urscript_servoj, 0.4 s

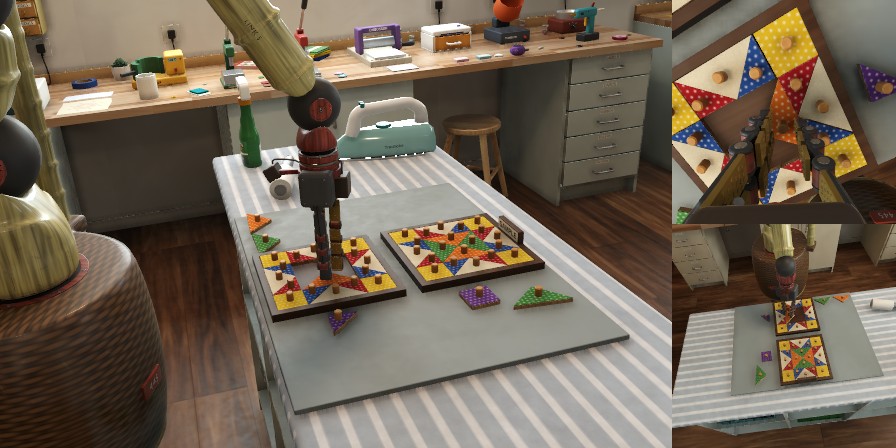R joints -25 7 40 102 -1 31 27, 456 201 53, 0 -1 -100, -2 -100 1, 24. Torso joints 247. Base. Camera 684 -797 597, -19 89 -42, 98 17 -7
servoj([-0.4445, 0.1143, 0.6951, 1.7866, -0.0121, 0.5436, 0.4745])
rq_move(209)
set_torso([0.247])
set_base([0.000, 0.000, 0.0000])

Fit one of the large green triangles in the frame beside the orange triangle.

servoj([-0.4005, 0.1747, 0.6459, 1.6923, -0.0107, 0.6274, 0.4501])
